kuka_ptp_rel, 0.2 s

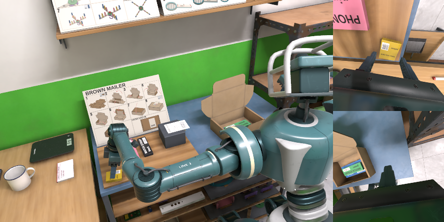R joints 103 69 -81 119 97 -90 52, 421 -269 943, 26 13 -96, 0 -99 -13, 0. L joints 85 99 -83 92 -105 88 76, 327 648 841, 4 28 -96, -99 13 0, 66. Torso joints 252. Base. Camera -502 587 1630, 81 -20 -54, -29 -95 -8

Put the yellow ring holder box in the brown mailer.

L: PTP_REL {A1 -1.73, A2 -0.06, A3 -1.89, A4 -0.01, A5 0.03, A6 -3.46, A7 1.00}
